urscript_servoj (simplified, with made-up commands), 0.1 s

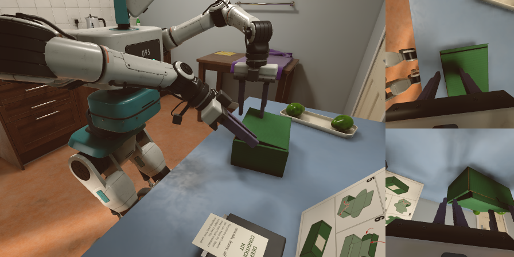R joints 118 48 -121 124 -131 47 77, 557 -130 121, 72 27 -64, -35 94 0, 18. L joints 118 13 -116 77 -61 78 -36, 522 61 115, 4 0 -100, 100 -1 4, 60. Torso joints 258. Base. Camera 610 -674 438, -34 81 -48, 92 39 1
right: servoj([2.0619, 0.8327, -2.1204, 2.1560, -2.2905, 0.8201, 1.3428])
right: rq_move(220)
left: servoj([2.0568, 0.2275, -2.0227, 1.3386, -1.0595, 1.3653, -0.6235])
left: rq_move(135)
set_torso([0.258])
set_base([0.000, 0.000, 0.0000])

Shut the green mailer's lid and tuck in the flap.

right: servoj([2.1446, 0.9185, -2.1554, 2.1817, -2.2040, 0.7915, 1.2456])
left: servoj([2.0103, 0.1980, -2.0171, 1.2502, -1.0208, 1.4194, -0.6764])
set_torso([0.259])
set_base([0.000, 0.000, -0.0001])
